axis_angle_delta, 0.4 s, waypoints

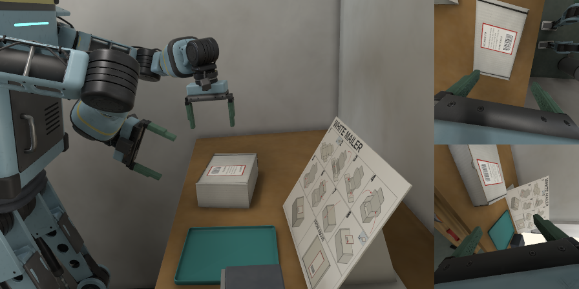R 371 -27 163, 87 -19 -46, 44 -10 89, 110. L 496 141 192, 4 1 -100, -97 22 -3, 110. Base. Camera 533 -913 497, -3 94 -33, 100 0 -9

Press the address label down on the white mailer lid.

done
